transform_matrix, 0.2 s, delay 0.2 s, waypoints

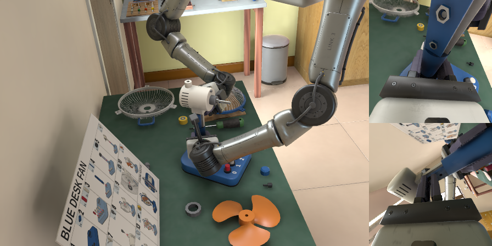R 299 -38 184, 89 45 -1, -21 40 -89, 7. L 321 -30 93, -52 -81 -26, -85 53 0, 34. Base. Camera 898 770 812, -45 -70 -55, -80 59 -9
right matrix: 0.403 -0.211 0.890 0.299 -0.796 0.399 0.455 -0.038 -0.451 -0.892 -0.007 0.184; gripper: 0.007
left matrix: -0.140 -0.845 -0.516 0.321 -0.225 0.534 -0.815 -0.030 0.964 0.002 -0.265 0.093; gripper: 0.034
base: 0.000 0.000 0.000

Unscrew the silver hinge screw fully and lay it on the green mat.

right matrix: 0.416 0.177 0.892 0.300 -0.816 -0.359 0.453 -0.039 0.401 -0.916 -0.005 0.184; gripper: 0.000
left matrix: -0.139 -0.845 -0.516 0.321 -0.218 0.535 -0.816 -0.029 0.966 -0.001 -0.259 0.093; gripper: 0.000
